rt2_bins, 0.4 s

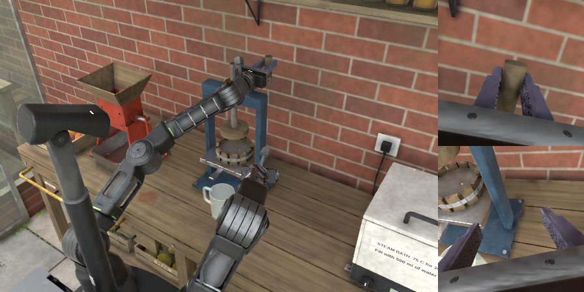R 636 -65 1120, 76 32 -57, 39 -92 0, 87. L 871 51 1418, 100 0 4, 0 -100 0, 28. Camera -348 -608 2038, 65 48 -58, 57 -82 -4

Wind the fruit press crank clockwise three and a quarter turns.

0 128 128 128 128 128 128 54 69 107 127 128 148 147 255
